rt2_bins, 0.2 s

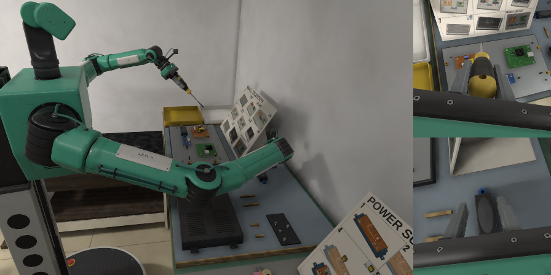R 800 -120 76, 13 70 -71, 98 -18 0, 45. L 588 359 300, 62 -35 -70, -51 -86 -1, 33. Base. Camera 231 -962 684, 31 84 -45, 94 -34 3

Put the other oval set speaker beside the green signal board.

0 128 128 128 128 128 128 151 128 128 128 128 128 128 255 128 128 128
